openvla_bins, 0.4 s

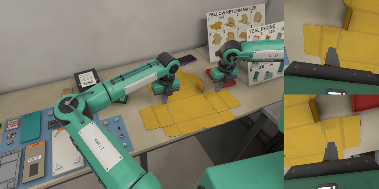R 364 -25 868, 3 70 71, 97 -21 16, 0. L 101 30 826, 3 70 71, 97 -21 16, 0. Base. Camera 687, -3 -71 -70

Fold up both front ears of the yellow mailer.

177 182 106 128 128 128 0 114 196 96 128 128 128 0 128 128 128
